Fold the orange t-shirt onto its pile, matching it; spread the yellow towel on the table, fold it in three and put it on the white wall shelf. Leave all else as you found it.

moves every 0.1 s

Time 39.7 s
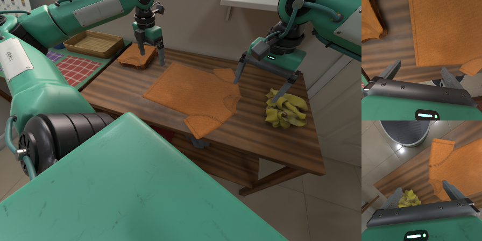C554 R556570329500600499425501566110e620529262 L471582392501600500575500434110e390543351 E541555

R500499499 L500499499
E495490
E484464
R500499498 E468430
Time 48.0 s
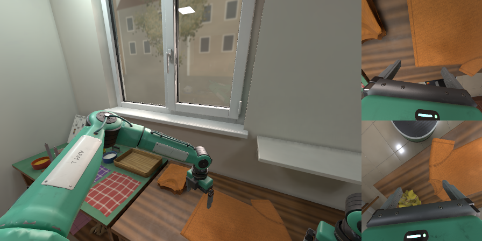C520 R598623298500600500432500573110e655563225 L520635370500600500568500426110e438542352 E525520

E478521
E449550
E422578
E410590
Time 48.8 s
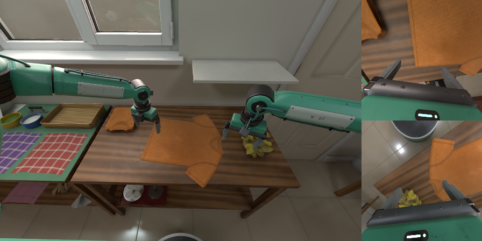C544 R560614336500600499408500540110e642553292 L460625370500600500592500460110e392532321 E501544

hold
hold
hold
hold
R499502501500508500493 L499501499500508500493
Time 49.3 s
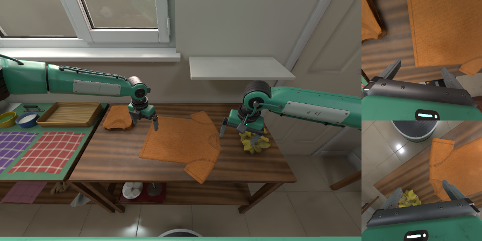C545 R558613337500600499408500539110e641553295 L457625369500600500592500461110e390532319 E500545

R497505503500516500486 L498504498500516500486
R495511506500519500500 L497508497500519500500
R493516509500519500493 L496511497500519500493
R491521511500519500500 L496515497500519500500e500509502
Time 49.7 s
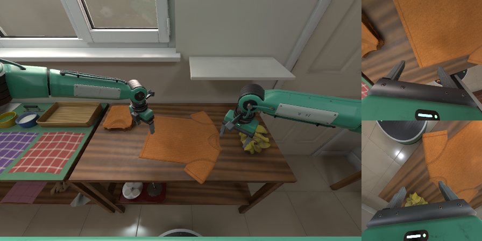C545 R556619340500600499422500562089e639555297 L456629369500600500578500437089e389535319 E500545

R489524513501520500492 L495518496500520500492e500510502
R489527514501520500500 L494519496500520500500e499512502
R489529515500519500493 L494520496500519500493e499514502
R489530515500519500500 L495522496500519500500e499516502
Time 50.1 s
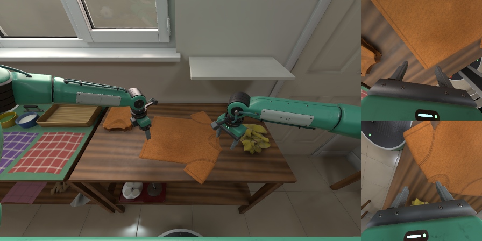C545 R552631347500600499443501582074e634560303 L454638368500600500557500418074e388539320 E500545

R490530514501519500493 L495523496500519500493e500514502
R491529512501519500500 L495522496500519500500
R492529510501520500493 L496521496500519500493
R494526507501520500500 L497520497500519500500
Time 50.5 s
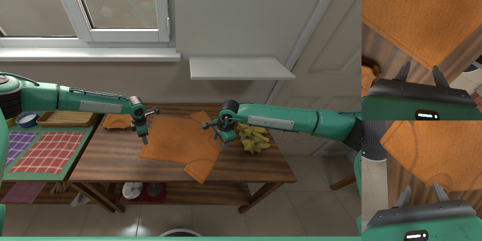C545 R548643352500600500468500595060e628567307 L452647366500600499532500405060e388545320 E500545

R496523504500518500496 L498517498500519499496
R498521502500515500500 L499516498501516500500
R499521500500513500496 L500516499501513500496
R500520499501511500500e496509501 L501516499500511500500e507510505
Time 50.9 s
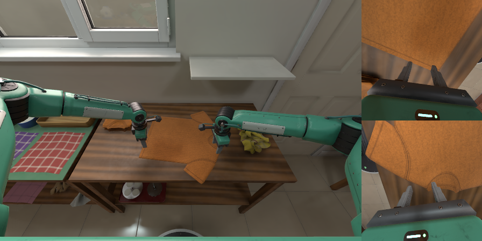C545 R547653353500600499490501599052e625573308 L452655366500600500510500401052e388550321 E500545

R500520499501511500496e496508501 L500516499500511500496e507509504
R501518499501511500500 L500515499500511500500
R501516499500511500496 L500513499500511500496
R500511499500511500500 L500509499500511500500
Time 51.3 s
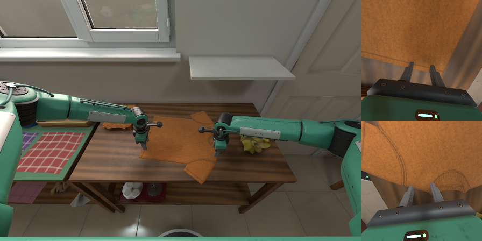C545 R548661353500600500506500600044e624576308 L452661366500600500494500400044e390553322 E500545

R500507499500511500500 L500506499500511500500
R500503499
hold
R499499499 L500499499
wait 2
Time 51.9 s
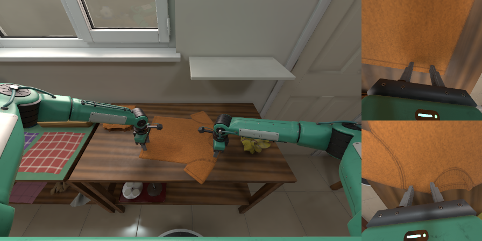C545 R547662353500600500513500599044e624578308 L452662366500600500487500401044e391555322 E500545

hold
L500498498
R500498498500501500500
hold
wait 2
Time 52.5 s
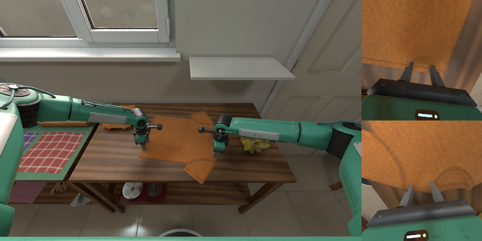C545 R547662353500600500514500599044e624578308 L452662366500600500487500401044e390555322 E500545

R500501500 L500501499
R500503499 L500503499e499508499
R500506499 L500506499e499513499
R500507499 L499507499e499514499
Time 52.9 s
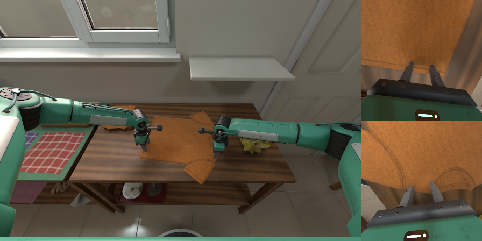C545 R548664353501600500514500599044e623579308 L452665366500600500487499401044e390557322 E500545

R500507499 L499507499e498511498
R500505499 L499505499500501500500e501508500
Le501505500
L499505498500500500500
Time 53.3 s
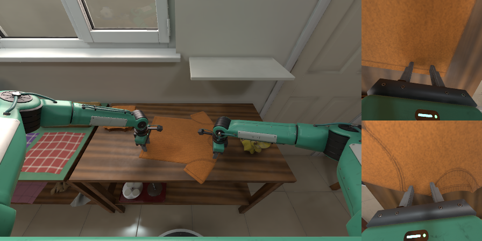C545 R547666353500600500514500599044e623580309 L452665367500600500486500401044e389560322 E500545

hold
hold
hold
R500501499500500500495 L499505499500500500495
hold
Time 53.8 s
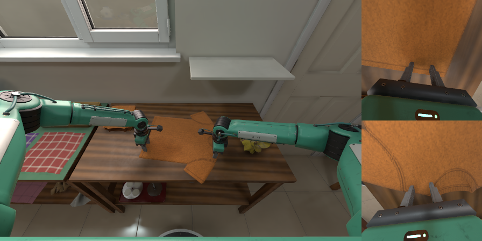C545 R547666353500600500514500599039e623580309 L452665367500600501486501401040e389560322 E500545

L499505498500500500495
L499505498
R500501499500500500493 L499505498499500500495
hold
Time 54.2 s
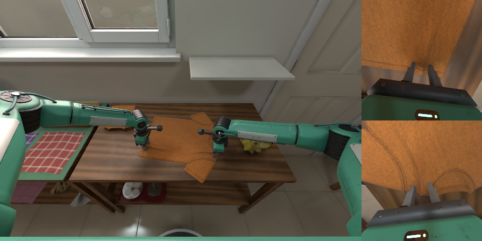C545 R547666353500600500514500599032e623580308 L452665367500600500486500401035e389560322 E500545

hold
R500501500500500500495 L499504498500500500493
hold
R500501499500500500495 L499504498500500500495
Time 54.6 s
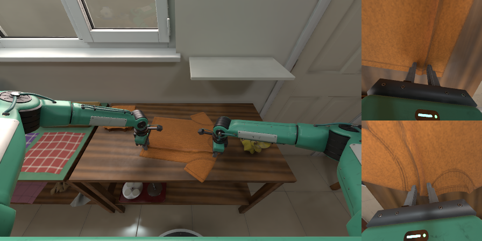C545 R547666353500600500514500599023e623580308 L452665367500600500486500401024e389560322 E500545

hold
R500501499500500500495 L499503498500500501494
hold
R500501499500500500494 L499503499499500500495
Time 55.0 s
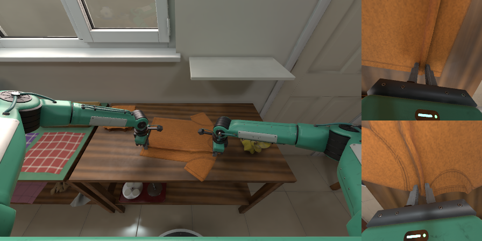C545 R547666353500600500514500599018e623580308 L452665366500600501486501401018e389560322 E500545

hold
R501501499500500499494 L499503498500500500493
R501501499500500499494 L499503498500500500493
hold
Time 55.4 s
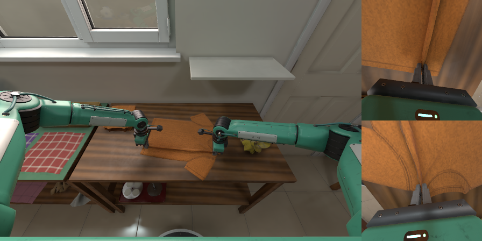C545 R547666353500600500514500599005e623580308 L452665366500600500486500401005e389560321 E500545

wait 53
R500498499 L499500499
R500494500500499500500 L499496499
R501488501 L500489499
R501481500 L500481498500499500500
